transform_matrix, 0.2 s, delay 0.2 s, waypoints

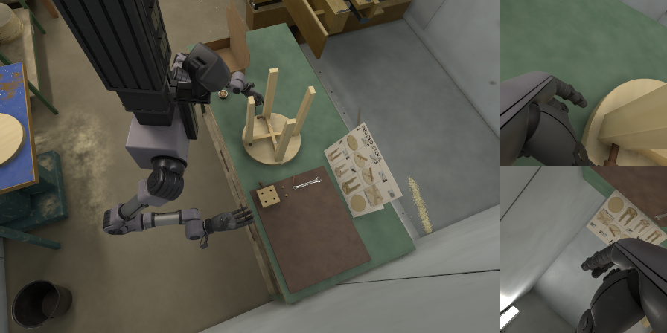R 310 -285 1244, 53 17 83, 81 18 -56, 96, tips 15 -12 123, 26 105 124, 5 106 125, -16 106 122, -40 102 103. L 387 471 924, 33 -73 -60, -58 -66 48, 63, tips 15 6 125, 25 -99 126, 5 -44 74, -11 -40 66, -27 -38 59. Base. Camera 299 -563 2409, 3 40 -92, 100 5 5
right matrix: 0.246 0.808 0.535 0.310 -0.968 0.181 0.172 -0.285 0.042 -0.560 0.827 1.244; gripper: 0.096; thumb: 0.015 -0.012 0.123; index: 0.026 0.105 0.124; middle: 0.005 0.106 0.125; ring: -0.016 0.106 0.122; little: -0.040 0.102 0.103
left matrix: 0.746 -0.576 0.333 0.387 -0.182 -0.658 -0.731 0.471 0.640 0.485 -0.596 0.924; gripper: 0.063; thumb: 0.015 0.006 0.125; index: 0.025 -0.099 0.126; middle: 0.005 -0.044 0.074; ring: -0.011 -0.040 0.066; little: -0.027 -0.038 0.059
base: 0.000 0.000 0.000

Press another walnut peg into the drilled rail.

left matrix: 0.514 -0.826 0.231 0.394 -0.484 -0.501 -0.717 0.477 0.708 0.256 -0.658 0.924; thumb: 0.015 0.007 0.125; index: 0.026 -0.099 0.126
base: 0.000 0.001 0.001
